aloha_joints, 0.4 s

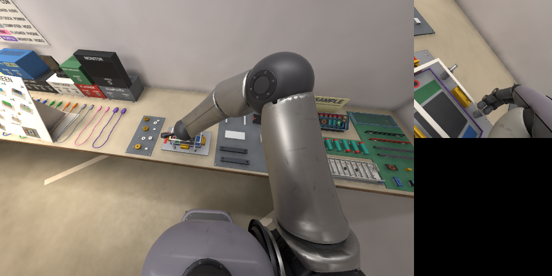R joints 128 -10 40 105 77 46 -56, 470 85 65, 1 0 -100, 99 -10 1, 52, tips 11 8 104, 20 71 105, 5 73 105, -8 36 47. Torso joints 763. Base. Head 2 58. Camera 120 3 598, 53 2 -85, 4 -100 0
[2.237, -0.169, 0.707, 1.838, 1.337, 0.795, -0.973, 0.64, 0.011, 0.008, 0.104, 0.020, 0.071, 0.105, 0.005, 0.073, 0.105, -0.008, 0.036, 0.047, 0.763, 0.000, 0.000, 0.000, 0.043, 1.010]

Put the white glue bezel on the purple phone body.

[2.234, -0.168, 0.703, 1.839, 1.329, 0.791, -0.969, 0.46, 0.014, 0.029, 0.101, 0.019, 0.061, 0.104, 0.005, 0.062, 0.104, -0.008, 0.036, 0.046, 0.763, 0.000, 0.000, 0.000, 0.043, 1.010]
